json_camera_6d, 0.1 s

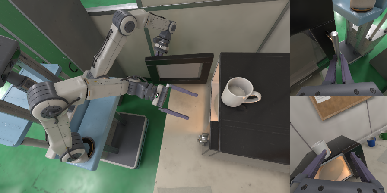R 169 37 534, 91 34 -23, -30 94 17, 80. L 62 -192 912, -32 87 38, -76 -47 44, 12. Camera 1701, -23 -44 -87
{"right": {"position": [0.169, 0.037, 0.534], "rotation": [-0.273, 0.090, -0.958, -0.302, 0.937, 0.174], "gripper": 0.080}, "left": {"position": [0.062, -0.192, 0.912], "rotation": [-0.563, 0.155, -0.812, -0.764, -0.473, 0.439], "gripper": 0.012}}

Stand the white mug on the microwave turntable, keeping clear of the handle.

{"right": {"position": [0.171, 0.035, 0.534], "rotation": [-0.269, 0.073, -0.960, -0.290, 0.945, 0.153], "gripper": 0.080}, "left": {"position": [0.062, -0.192, 0.913], "rotation": [-0.557, 0.155, -0.816, -0.769, -0.466, 0.437], "gripper": 0.000}}
